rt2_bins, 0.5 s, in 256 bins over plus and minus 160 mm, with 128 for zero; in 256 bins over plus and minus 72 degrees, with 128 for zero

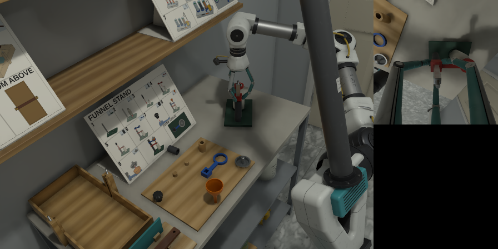R 638 -231 141, 2 -2 -100, 18 -98 2, 28, tips 0 -20 198, 19 12 199, -16 10 199. Base. Camera -93 604 925, 62 -47 -64, -67 -74 -10

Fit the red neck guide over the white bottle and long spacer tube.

0 128 128 124 128 128 128 236 128 128 128 128 128 128 128 128 128 128 128 128
